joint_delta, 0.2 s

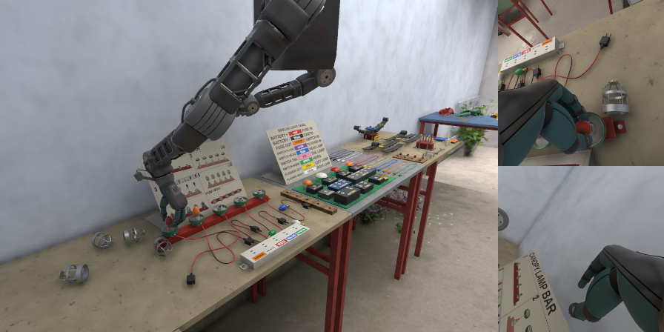R joints -59 23 7 134 -4 -2 22, 319 -274 327, 57 10 -81, 80 15 58, 16, tips 15 25 125, 15 69 126, 7 44 74, -10 40 66. L joints 40 10 -81 55 54 -79 -157, 434 72 82, 30 -16 -94, 84 -43 34, 18, tips 16 -29 124, 23 -62 125, 5 -61 125, -10 -43 56. Torso joints 671. Base. Camera 189 993 588, -4 -95 -32, -100 5 -2

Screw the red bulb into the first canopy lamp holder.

R499498499500499501499500t500500500i500500500m500500500r500500500 L498508501511499497511485t500482494i499508498m501507497r499499500 B500500500
